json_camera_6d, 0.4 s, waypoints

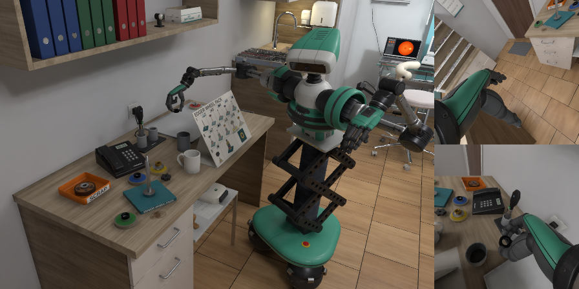R -220 -190 1893, 5 99 12, -98 7 -20, 27, tips 15 24 124, 24 65 126, 6 67 126, -10 41 62, -21 40 56. L 473 -2 1213, -3 89 46, 85 -22 48, 96, tips 15 12 123, 21 -106 124, 4 -106 125, -13 -107 122, -28 -104 102. Base. Camera 914, 3 -89 -46
{"right": {"position": [-0.220, -0.190, 1.893], "rotation": [0.206, 0.106, -0.973, -0.977, 0.068, -0.200], "gripper": 0.027, "thumb": [0.015, 0.024, 0.124], "index": [0.024, 0.065, 0.126], "middle": [0.006, 0.067, 0.126], "ring": [-0.010, 0.041, 0.062], "little": [-0.021, 0.040, 0.056]}, "left": {"position": [0.473, -0.002, 1.213], "rotation": [-0.527, -0.403, 0.748, 0.849, -0.220, 0.480], "gripper": 0.096, "thumb": [0.015, 0.012, 0.123], "index": [0.021, -0.106, 0.124], "middle": [0.004, -0.106, 0.125], "ring": [-0.013, -0.107, 0.122], "little": [-0.028, -0.104, 0.102]}, "base": [0.000, 0.000, 0.000]}

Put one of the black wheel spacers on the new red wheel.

{"right": {"position": [-0.221, -0.189, 1.893], "rotation": [0.206, 0.107, -0.973, -0.977, 0.069, -0.199], "gripper": 0.024, "thumb": [0.015, 0.026, 0.125], "index": [0.024, 0.066, 0.126], "middle": [0.006, 0.064, 0.125], "ring": [-0.010, 0.040, 0.064], "little": [-0.021, 0.040, 0.057]}, "left": {"position": [0.473, -0.002, 1.213], "rotation": [-0.527, -0.404, 0.748, 0.849, -0.220, 0.480], "gripper": 0.096, "thumb": [0.015, 0.012, 0.123], "index": [0.021, -0.106, 0.124], "middle": [0.004, -0.106, 0.125], "ring": [-0.013, -0.107, 0.122], "little": [-0.028, -0.104, 0.102]}, "base": [0.000, 0.000, 0.000]}
